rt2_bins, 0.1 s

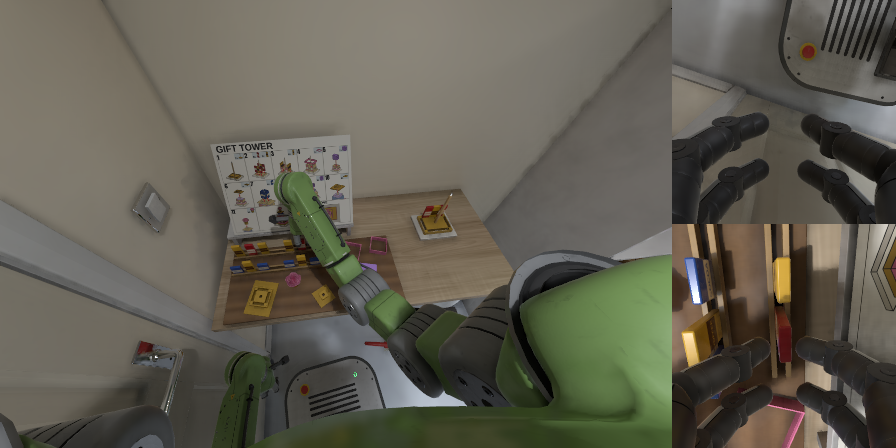R 538 -14 950, 8 -1 -100, 99 -12 8, 16, tips 18 -16 147, 18 16 146, -18 16 147, -18 -16 146. L 196 191 678, 0 0 -100, -98 -20 0, 21, tips 18 18 146, 18 -18 147, -18 -18 147, -18 18 147. Base. Head -14 53. Camera 103 -17 1592, 58 -14 -80, -24 -97 0

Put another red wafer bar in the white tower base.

0 128 128 124 128 128 128 222 128 128 128 128 128 128 128 128 128 128 128 128 128 128 128 128 128 128 213 128 128 128 128 128 128 128 128 128 128 128 128 128 128 128 128 128
